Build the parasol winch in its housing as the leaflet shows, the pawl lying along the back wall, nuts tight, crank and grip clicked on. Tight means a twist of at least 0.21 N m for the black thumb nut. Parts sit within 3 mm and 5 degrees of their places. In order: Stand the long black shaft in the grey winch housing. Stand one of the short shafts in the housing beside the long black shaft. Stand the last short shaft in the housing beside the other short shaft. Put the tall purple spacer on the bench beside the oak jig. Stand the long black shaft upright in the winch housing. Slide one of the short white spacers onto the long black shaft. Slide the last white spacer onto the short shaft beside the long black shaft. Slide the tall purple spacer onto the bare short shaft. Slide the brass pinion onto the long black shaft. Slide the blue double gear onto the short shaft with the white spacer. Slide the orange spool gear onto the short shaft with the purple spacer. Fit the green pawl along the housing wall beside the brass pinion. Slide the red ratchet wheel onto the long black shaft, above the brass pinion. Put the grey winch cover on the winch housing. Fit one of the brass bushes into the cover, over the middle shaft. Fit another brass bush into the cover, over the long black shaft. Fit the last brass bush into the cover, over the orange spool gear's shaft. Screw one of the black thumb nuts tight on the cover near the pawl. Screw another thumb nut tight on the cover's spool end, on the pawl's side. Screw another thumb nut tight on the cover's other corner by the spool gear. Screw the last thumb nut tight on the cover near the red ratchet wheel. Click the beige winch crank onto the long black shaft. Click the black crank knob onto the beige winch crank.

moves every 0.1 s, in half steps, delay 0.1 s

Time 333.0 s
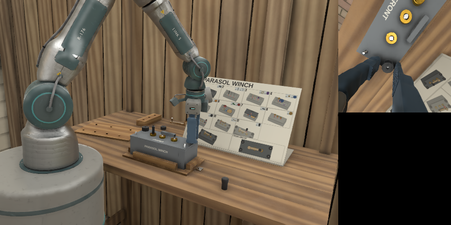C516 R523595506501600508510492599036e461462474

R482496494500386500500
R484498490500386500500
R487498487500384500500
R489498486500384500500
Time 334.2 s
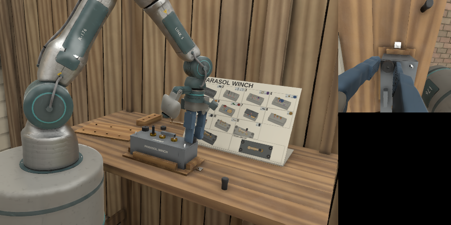C516 R520595499495600494439492421036e462463475

R512496498499396498500
R510498502500418500500
R504498502500448500486
R501498502499476498500
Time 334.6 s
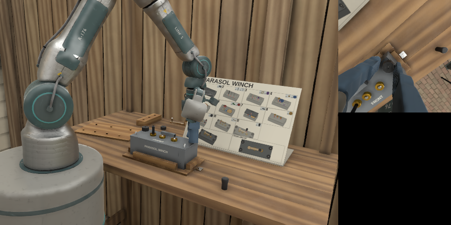C516 R523595498500600492510492401036e462463475

hold
hold
hold
R497496500502502499495
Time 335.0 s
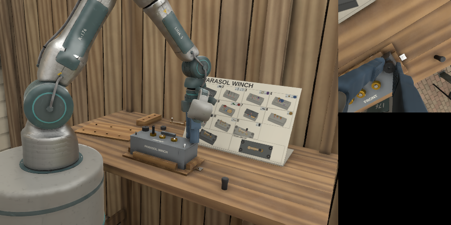C516 R524595498502600491521491403026e462463475

R496496501502516499500
R493496501500540500500
R488496502501568502500
R485498504501594502500
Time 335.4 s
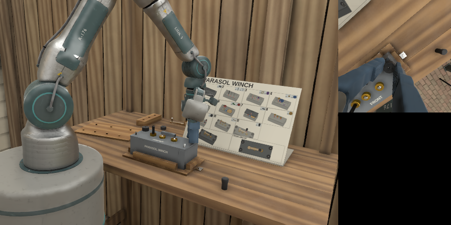C516 R523595498500600491500491400026e462463475

R485498507501610502500
R486496508501614502500
R488496510501614502500
R489496512500614500500
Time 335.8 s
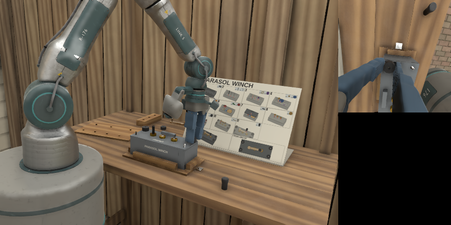C516 R521595499493600494428491432026e463463475

R491496515500614500500
R494496515503614500500
R497496513503614500500
R500496513503614500500
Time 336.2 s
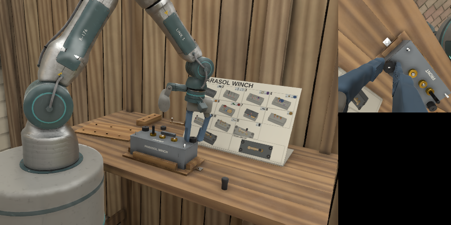C516 R520595502491600501401491510026e463463475

R502496512500614500500
R506496511501614502500
R506496508501614502500
R509496505502616499500
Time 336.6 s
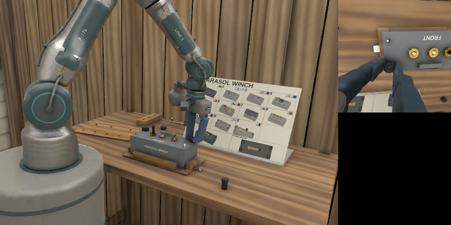C516 R521595505495600507443491582026e463463474

R510496502502616499500
R510496500500614500500
R509496498500614500500
R509496495500614500500
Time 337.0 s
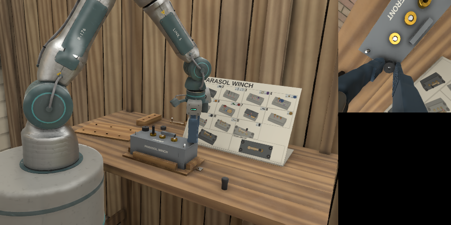C516 R524595505502600508526492596026e462462474

R507496492500614500500
R505496491500614500500
R503496487500614500500
R500496487500614500500
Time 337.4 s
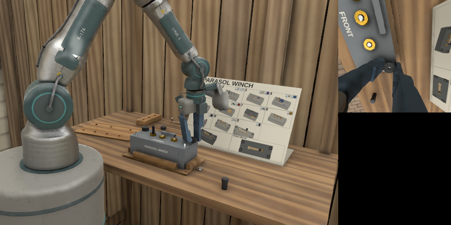C516 R526595503507600504590492543026e461462474

R497496487500616500500
R494496487500616500500
R493496488500602500500
R492496491500582500500
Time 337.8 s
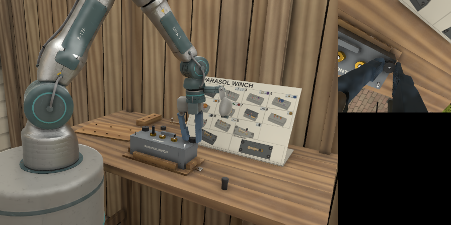C516 R526595500508600497591491460026e461462475

R493496495500554500500
R496496498500524500500
hold
hold
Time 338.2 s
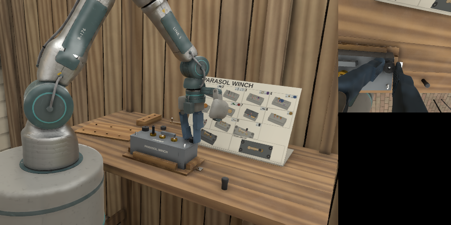C516 R526595499507600494574491433026e461462475

R497496500500500500510
hold
hold
hold
R497498500500496500500
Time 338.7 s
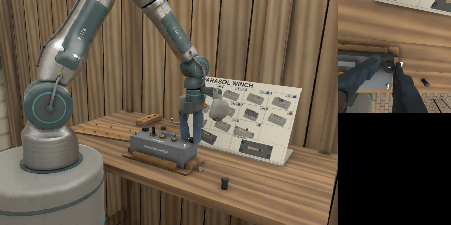C516 R526595499507600494574491433036e461462475

R501498502500474500500
R505496503500448500500
R506496508500420500500
R504498512500400500500
